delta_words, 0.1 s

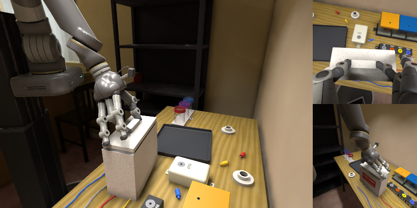R -88 261 531, 46 87 -15, -30 0 -95, 67, tips 0 -50 176, 30 103 173, 0 41 178, -30 108 170. Base. Camera 478, 0 35 94, 100 1 0

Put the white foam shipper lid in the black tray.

R right 6 up 21 away 11 close 15t500508499i500495503m500488498r500494504 B500500500
